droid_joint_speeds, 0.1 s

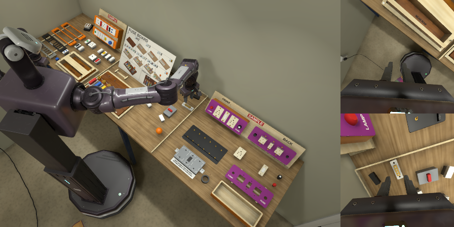R joints 104 75 -125 69 -71 11 -144, 426 -592 94, -1 0 -100, -74 67 1, 36. L joints 109 69 -121 111 -75 1 -51, 420 343 131, 0 1 -100, 0 -100 -1, 24. Torso joints 808. Base. Camera -430 -647 1270, 52 10 -85, 20 -98 0

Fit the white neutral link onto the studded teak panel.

[-0.19, -0.05, -0.10, -0.02, 0.34, 0.09, -0.90, 0.67, 0.00, 0.00, 0.00, 0.00, 0.00, 0.00, 0.00, 0.78, 0.000, 0.000, 0.000, 0.00]
